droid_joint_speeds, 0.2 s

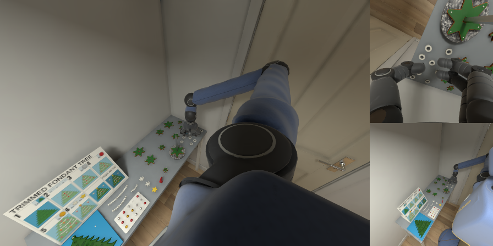R joints 70 92 -97 120 -65 -24 90, 449 -658 137, 9 -17 -98, 90 43 1, 23, tips 0 -24 158, 15 22 159, -15 21 160. Torso joints 897. Base. Head -55 43. Camera 100 -79 898, 42 -60 -68, -82 -57 0

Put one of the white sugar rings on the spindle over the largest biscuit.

[-0.27, -0.19, -0.15, -0.29, 0.28, -0.10, 0.68, 0.85, 0.000, 0.001, 0.005, 0.000, 0.006, 0.005, 0.000, 0.006, 0.005, 0.000, 0.000, 0.000, 0.00, 0.00, 0.00]
